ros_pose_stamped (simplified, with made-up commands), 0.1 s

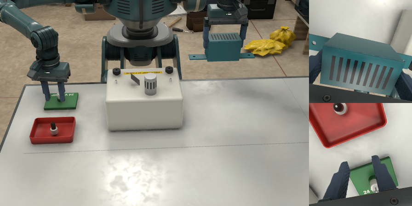R 475 -293 85, 1 0 -100, -15 -99 0, 38. L 449 246 248, 0 0 -100, -1 -100 0, 100. Base. Camera 1488 -35 790, -81 5 -59, 6 100 0
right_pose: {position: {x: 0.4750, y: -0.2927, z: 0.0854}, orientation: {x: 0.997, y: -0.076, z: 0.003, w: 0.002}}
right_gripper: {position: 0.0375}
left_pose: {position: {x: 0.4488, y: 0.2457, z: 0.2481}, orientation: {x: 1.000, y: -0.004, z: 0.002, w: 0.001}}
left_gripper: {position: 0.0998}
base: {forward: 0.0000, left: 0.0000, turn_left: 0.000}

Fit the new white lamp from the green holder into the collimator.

right_pose: {position: {x: 0.4272, y: -0.2923, z: 0.0884}, orientation: {x: 0.999, y: -0.033, z: 0.000, w: 0.000}}
left_pose: {position: {x: 0.4488, y: 0.2458, z: 0.2486}, orientation: {x: 1.000, y: -0.003, z: 0.003, w: 0.002}}
left_gripper: {position: 0.0938}
base: {forward: -0.0001, left: 0.0000, turn_left: 0.000}
